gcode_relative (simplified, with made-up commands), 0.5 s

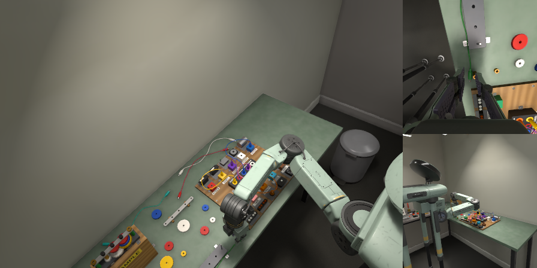R 549 221 77, 0 0 -100, 99 -16 0, 23. Base. Camera 267 515 1129, 53 -42 -73, -72 -68 -14

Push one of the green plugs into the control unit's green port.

G91 G1 X-4.5 Y-28.6 Z-49.2 A0.4 B0.4 C-2.0 S18.6
